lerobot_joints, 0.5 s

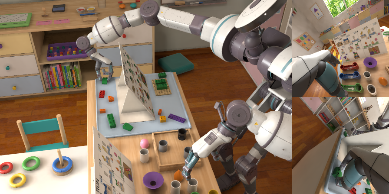R joints -48 112 46 53 -37 100 0, 595 -711 35, 23 34 -91, -82 57 0, 15, tips 22 34 154, 23 84 155, 9 54 93. L joints 105 70 -58 126 65 -84 53, 661 299 273, 0 0 -100, -100 0 0, 119, tips 22 14 152, 30 -130 154, 6 -130 154. Torso joints 364. Camera 1243 889 1255, -39 -67 -63, -85 52 -2
{"right_j1.pos": -47.9, "right_j2.pos": 111.6, "right_j3.pos": 45.8, "right_j4.pos": 52.7, "right_j5.pos": -37.4, "right_j6.pos": 99.8, "right_j7.pos": -0.2, "right_grip.pos": 12, "right_thumb_x.pos": 21.7, "right_thumb_y.pos": 33.6, "right_thumb_z.pos": 153.5, "right_index_x.pos": 22.9, "right_index_y.pos": 83.5, "right_index_z.pos": 154.6, "right_middle_x.pos": 8.7, "right_middle_y.pos": 54.1, "right_middle_z.pos": 93.0, "left_j1.pos": 105.3, "left_j2.pos": 69.7, "left_j3.pos": -58.2, "left_j4.pos": 126.4, "left_j5.pos": 64.8, "left_j6.pos": -84.0, "left_j7.pos": 52.8, "left_grip.pos": 100, "left_thumb_x.pos": 21.5, "left_thumb_y.pos": 13.5, "left_thumb_z.pos": 151.9, "left_index_x.pos": 29.9, "left_index_y.pos": -129.7, "left_index_z.pos": 153.6, "left_middle_x.pos": 5.8, "left_middle_y.pos": -130.2, "left_middle_z.pos": 154.5, "t1.pos": 363.6}

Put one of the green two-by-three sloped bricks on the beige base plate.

{"right_j1.pos": -45.4, "right_j2.pos": 110.0, "right_j3.pos": 45.4, "right_j4.pos": 54.9, "right_j5.pos": -38.7, "right_j6.pos": 100.2, "right_j7.pos": 1.1, "right_grip.pos": 0, "right_thumb_x.pos": 23.3, "right_thumb_y.pos": 51.2, "right_thumb_z.pos": 148.4, "right_index_x.pos": 25.9, "right_index_y.pos": 66.6, "right_index_z.pos": 149.6, "right_middle_x.pos": 8.7, "right_middle_y.pos": 53.1, "right_middle_z.pos": 89.0, "left_j1.pos": 105.3, "left_j2.pos": 69.8, "left_j3.pos": -58.1, "left_j4.pos": 126.5, "left_j5.pos": 64.8, "left_j6.pos": -84.0, "left_j7.pos": 52.9, "left_grip.pos": 100, "left_thumb_x.pos": 21.5, "left_thumb_y.pos": 13.5, "left_thumb_z.pos": 151.9, "left_index_x.pos": 29.9, "left_index_y.pos": -129.7, "left_index_z.pos": 153.6, "left_middle_x.pos": 5.8, "left_middle_y.pos": -130.2, "left_middle_z.pos": 154.5, "t1.pos": 363.6}
